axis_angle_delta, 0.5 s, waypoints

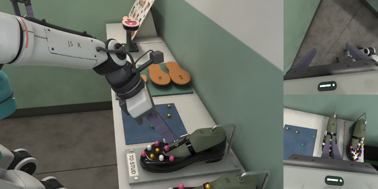R 294 -591 101, 36 -39 -85, -67 -74 6, 10. L 484 471 139, 0 0 -100, 0 -100 0, 128. Camera -99 -832 522, 64 54 -55, 64 -76 0

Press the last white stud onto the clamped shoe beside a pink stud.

right position: 0.8 -0.8 -1.9; gripper: 0.0
left position: 0.0 0.0 0.0; rotation: 0.03 0.01 1.00 0.4
